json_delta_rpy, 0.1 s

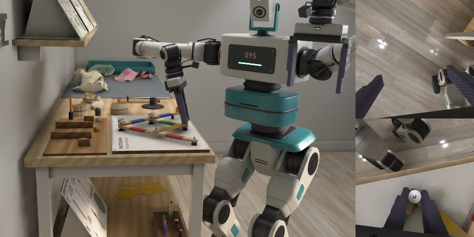R 314 -169 58, -12 23 -97, 87 49 0, 26. L 426 370 273, 0 0 -100, 0 -100 0, 128. Base. Camera 1542 821 452, -74 -62 -24, -65 76 3

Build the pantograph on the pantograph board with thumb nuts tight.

{"right": {"grip": 0.27}}
